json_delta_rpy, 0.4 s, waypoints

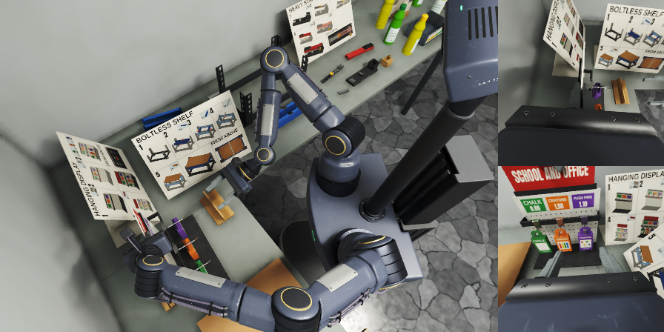R 506 -79 203, 81 44 -39, 48 -88 1, 71. L 694 76 312, 34 -63 -69, -88 -48 0, 2. Base. Camera 392 352 1149, -1 -50 -87, -100 8 -3

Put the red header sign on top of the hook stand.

{"right": {"position": {"x": -0.1, "y": -0.2, "z": 0.1}}, "left": {"position": {"x": -0.1, "y": -0.5, "z": -0.8}, "rotation": {"roll": 0.0, "pitch": 0.1, "yaw": 0.0}, "grip": 0.07}}
